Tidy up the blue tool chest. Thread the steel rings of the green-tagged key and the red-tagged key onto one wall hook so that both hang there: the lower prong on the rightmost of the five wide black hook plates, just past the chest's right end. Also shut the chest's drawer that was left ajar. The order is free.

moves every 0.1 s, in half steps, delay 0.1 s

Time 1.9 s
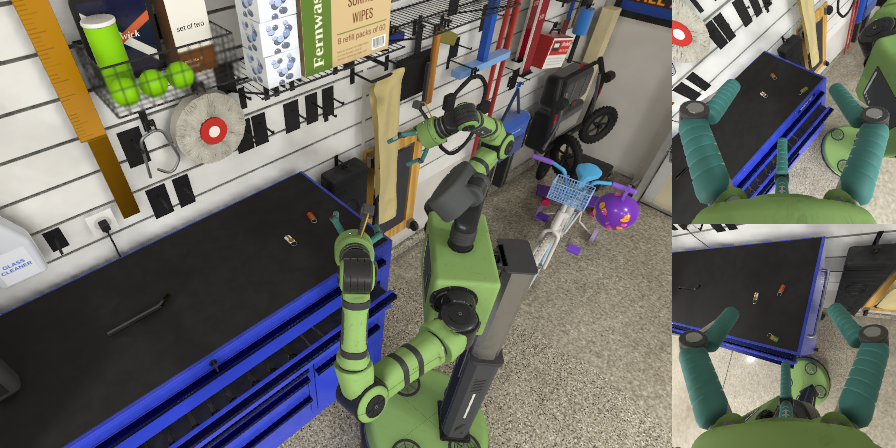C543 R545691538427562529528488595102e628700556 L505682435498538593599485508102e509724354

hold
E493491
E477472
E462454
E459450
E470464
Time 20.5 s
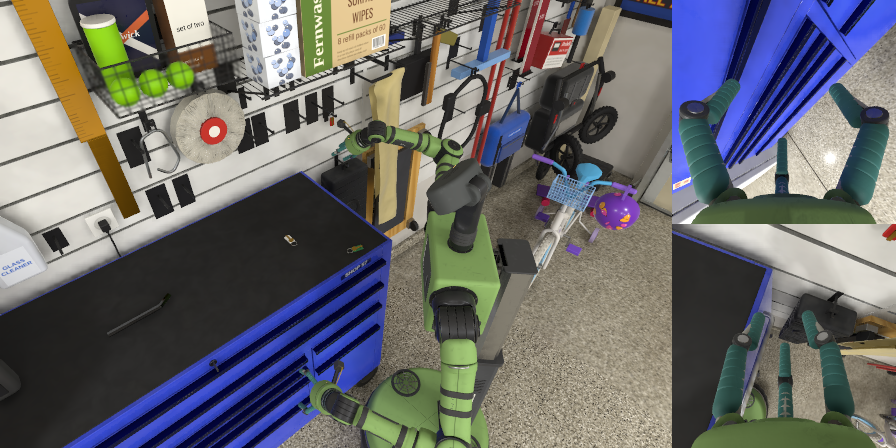C543 R498742604444569545509451587050e596727580 L473822407452565559587538530102e566786349

R472536334496454483500
R472538334496452483500
R478538334496452483500
R485538333497452481500
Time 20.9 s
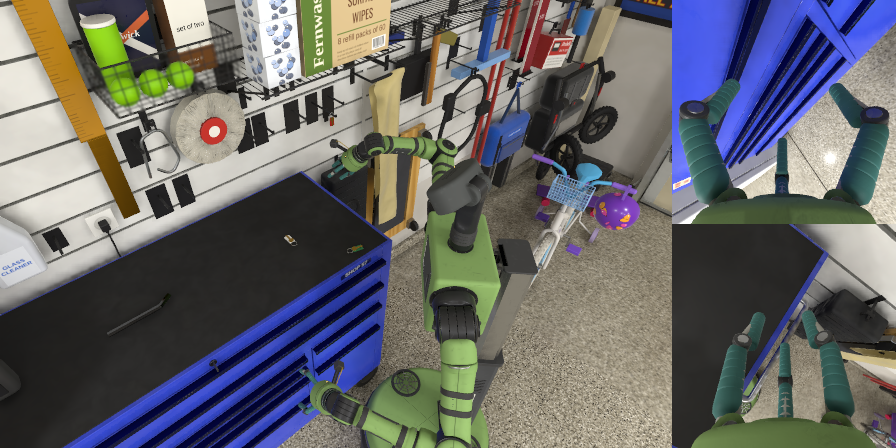C543 R494747582442575532487452587050e590727581 L473822407452565559587538530102e566786349

R499540334498454476500
R513542338498456470500
R531546341497458460500e391506494 Le500500500
R547548346498460452500e382502486
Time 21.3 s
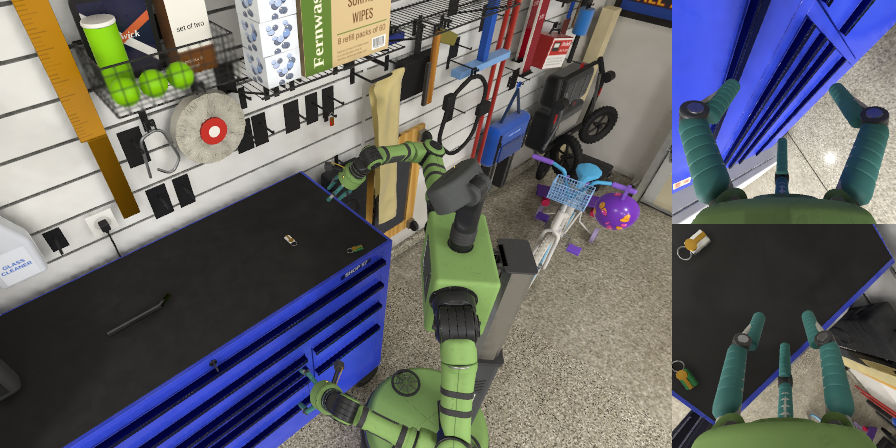C543 R492753556444581517461456581050e578728582 L473822407452565559587538530102e566786349

R565548352498462443500
R578548361497464439500
R584546377498468436500
R583540394496472440500
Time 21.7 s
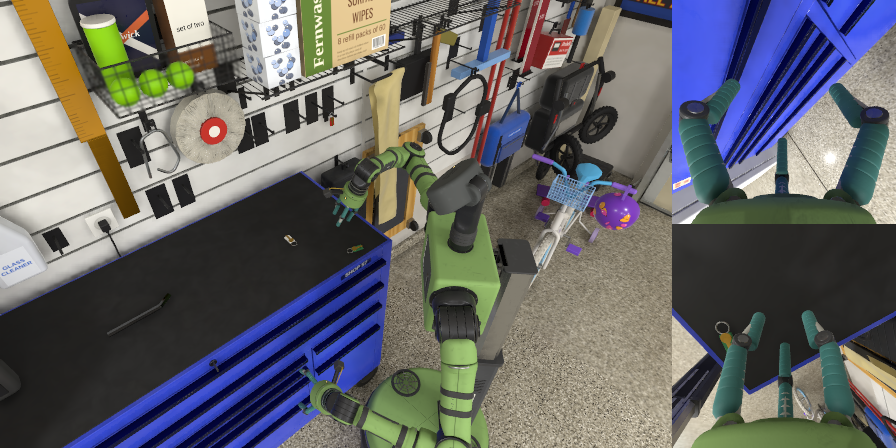C543 R501761530467594505433473569050e560729579 L473822407452565559587538530102e566786349

R570532419497480450500
R555524442497486460500
R534514466498492476500
hold
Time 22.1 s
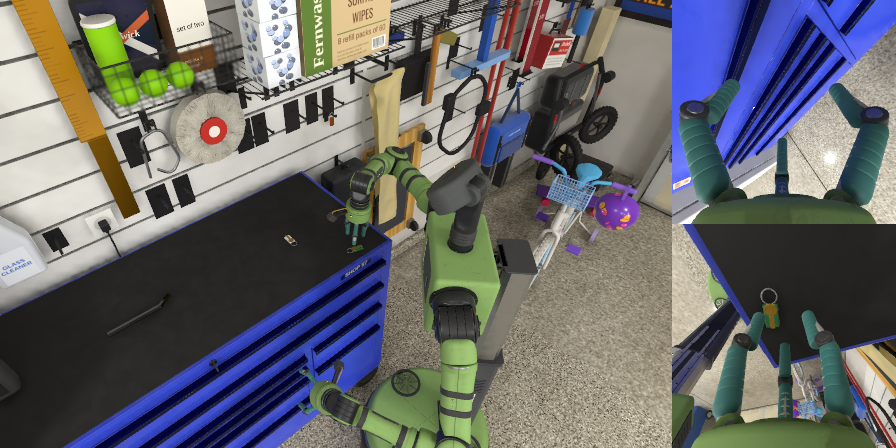C543 R512766515494600501420495560050e546730574 L473822407452565559587538530102e566786349

hold
R503502497
hold
hold
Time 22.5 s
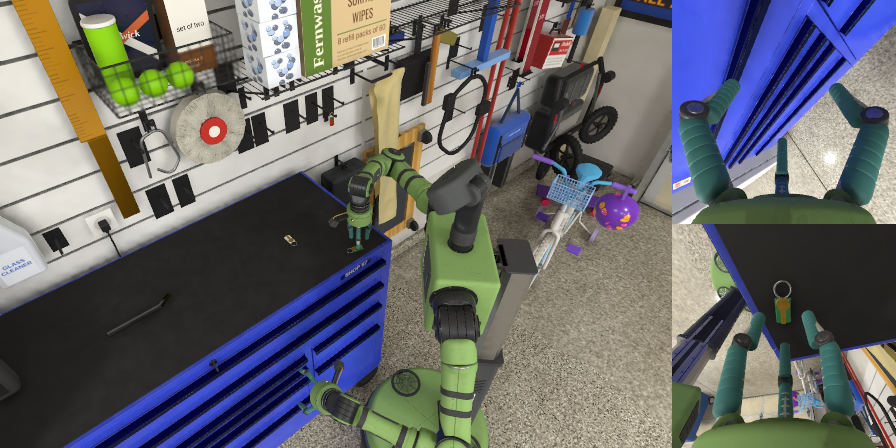C543 R514767513500600500419500558050e544730573 L473822407452565559587538530102e566786349

R500520500
R500538500
R500550500
R500548500
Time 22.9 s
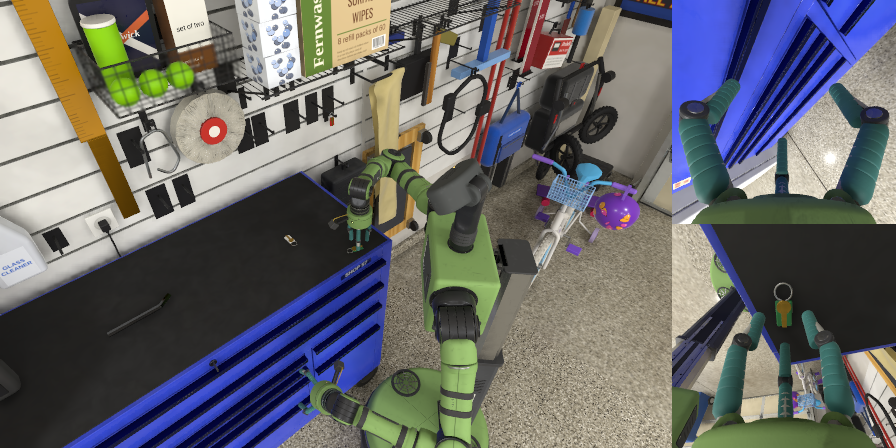C543 R514769513500600500419500558050e544731573 L473822407452565559587538530102e566786349

R500534500
hold
hold
hold
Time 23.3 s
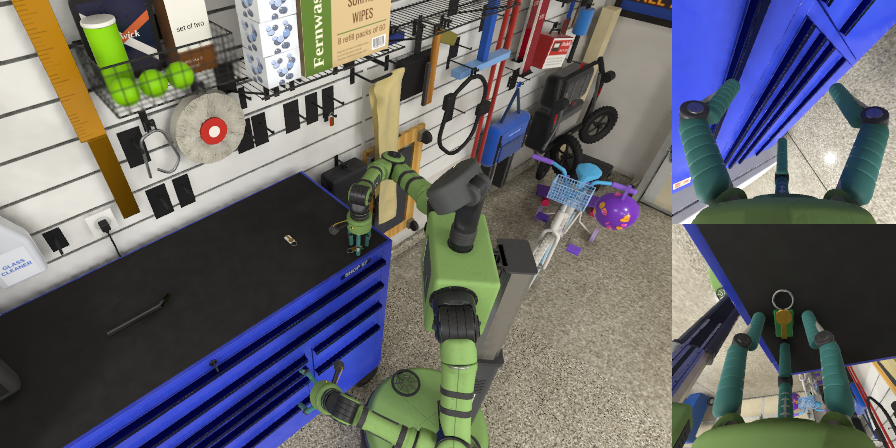C543 R514776513500600500419500558050e545734574 L473822407452565559587538530102e566786349

hold
R500500500500500500473
hold
hold
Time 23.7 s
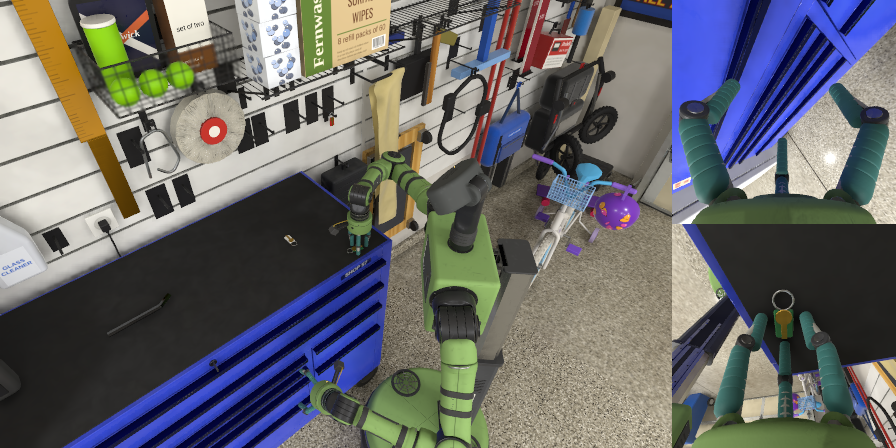C543 R514776513500600500419500558035e545734574 L473822407452565559587538530102e566786349

hold
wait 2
R500474503501502502500
R498448513503504503500
R494420542507514515500
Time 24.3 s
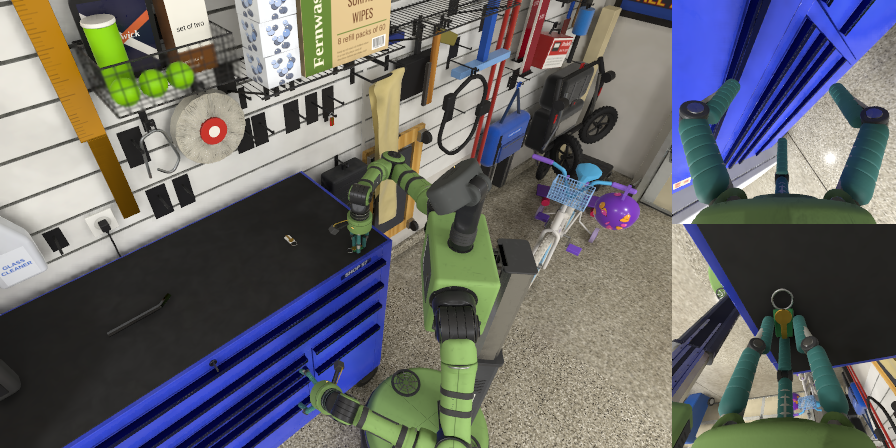C543 R514775513500600500419500559026e545734574 L473822407452565559587538530102e566786349

R490408574512524526500
R488408608516534537500
R485412629518538542500
R486420639518542545500
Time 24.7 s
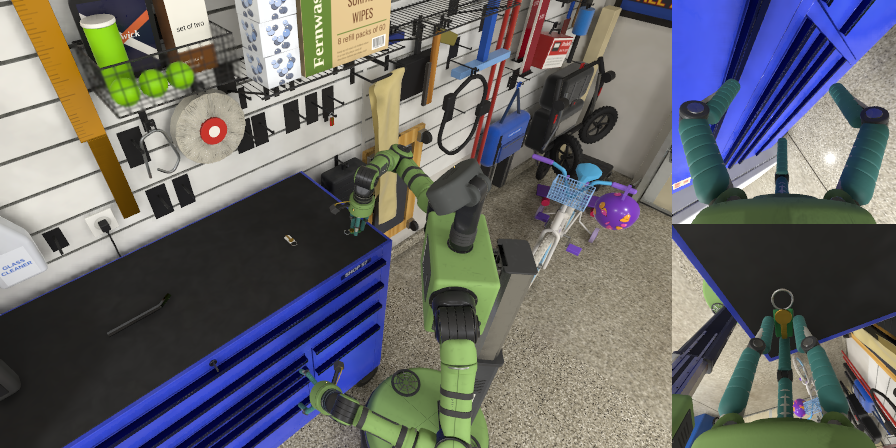C543 R513763521489599505426488566026e551729577 L473822407452564559588538530102e566786349

R487426644517544544500
R489432647514544541500
R493438651510544536500
R497444653509544532500
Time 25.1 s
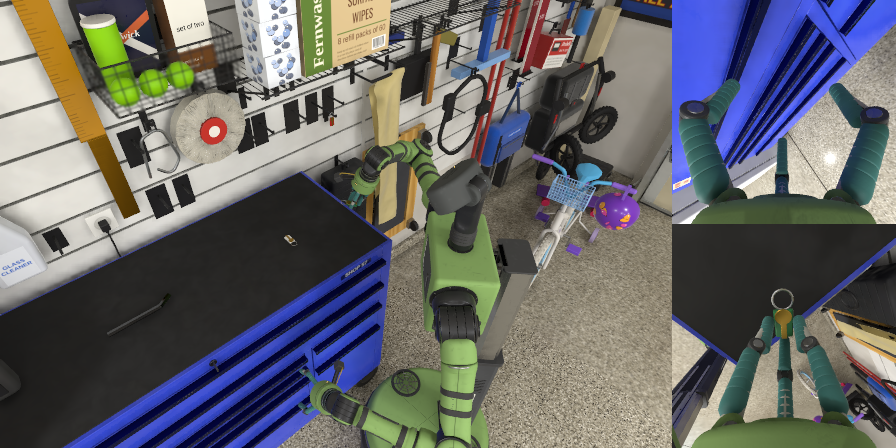C543 R511751543469594518447468579026e569727581 L473822407452564559587538530102e566786349

R500448656506546529500
R501452657505546527500
R501454657504546526500
R503456656502544524500e553506497
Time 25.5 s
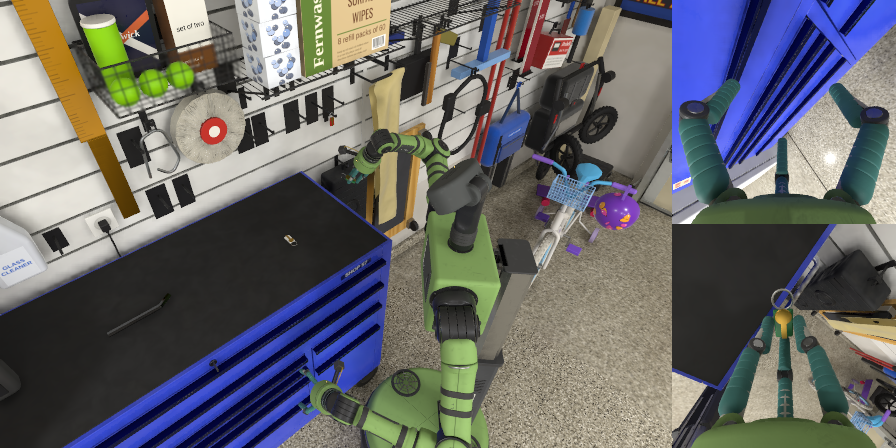C543 R510743566461587529473458587026e585727582 L473822407452564559587538530102e566786349

R503458656502544524500e539508496
R504458658502544527500e529508496
R504458658501544528500
R504458658501542528500
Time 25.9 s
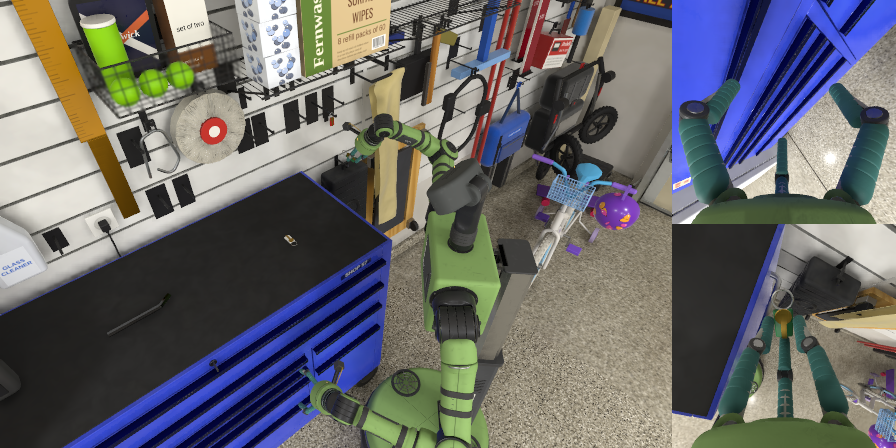C543 R511735593457581541503456590026e592728581 L473822407452564559587538530102e566786349

R500460656501540528500
R495462653501538528500
R487468644499534527500
R477478629500528521500
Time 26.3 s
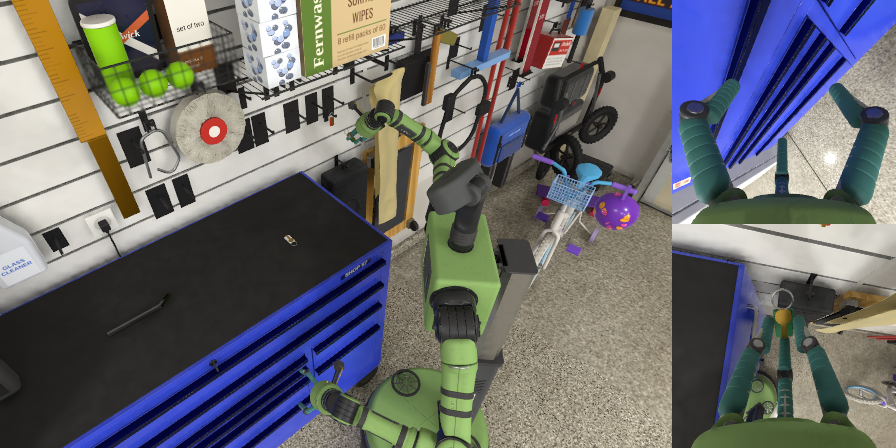C543 R512729617456574550528459587026e593728581 L473822407452564559587538530102e566786349

R466486611499520517500
R457496598499516511500
R451500584498512510500
R451504569
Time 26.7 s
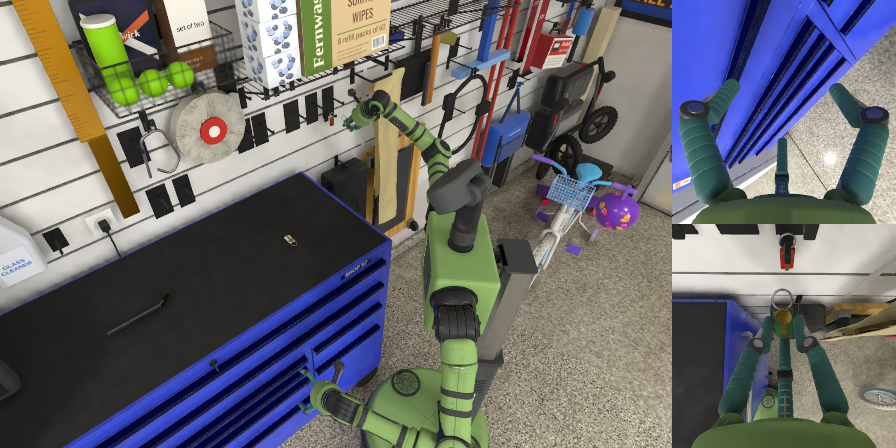C543 R508726633455571554540463584026e586727582 L473822407452565559587538530102e566786349

R457506551498504504500
R471506531
hold
hold
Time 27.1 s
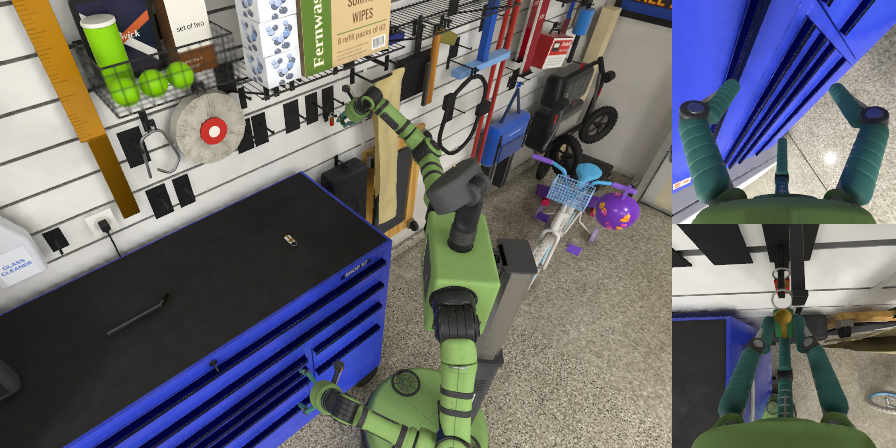C543 R502727643455571554544465583026e577726582 L473822407452565559587538530102e566786349

hold
R497500500
hold
hold
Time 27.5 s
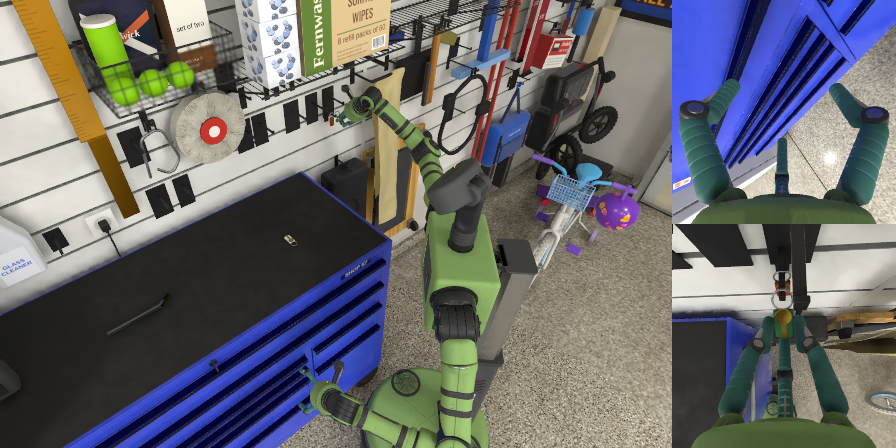C543 R501727643455571554544465582026e576726582 L473822407452565559587538530102e566786349

R496506501
R495512504
R494516505
R494518508
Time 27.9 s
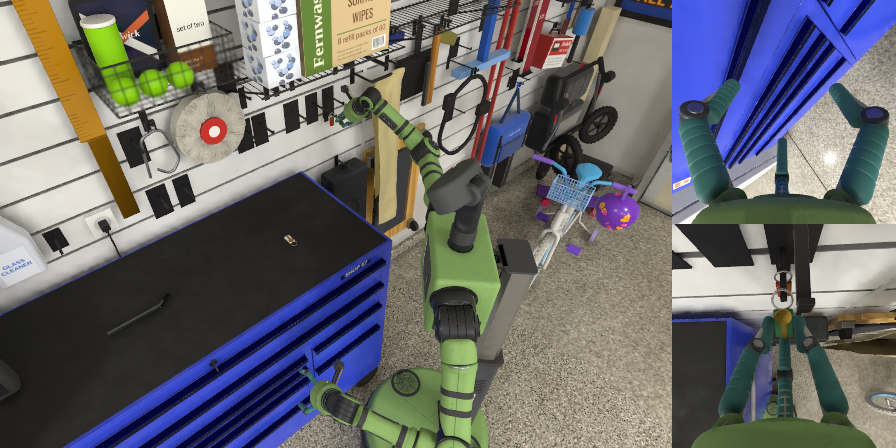C543 R501728644455571554544465583026e576726582 L473822407452565559587538530102e566786349

R495516507
R495514507
R495512504
R497510503
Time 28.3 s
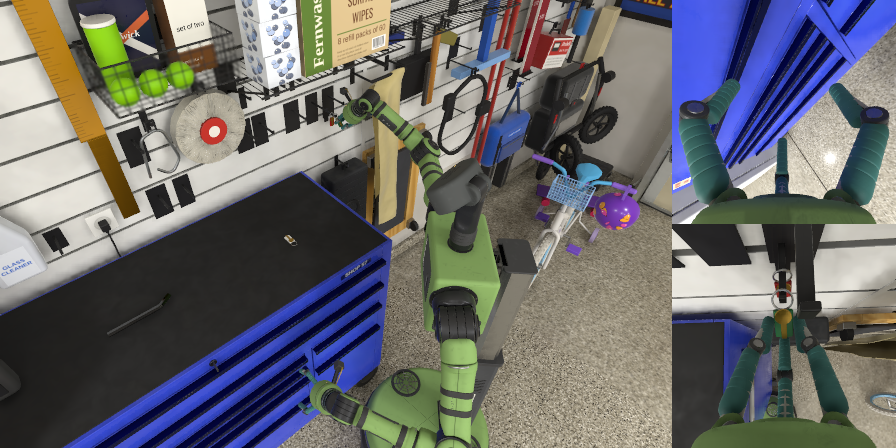C543 R500731645455571554544465582026e576727582 L473822407452565559587538530102e566786349

R495510504503500503500
R495510507507500505500
R491510511515500511500
R491510513523500517500
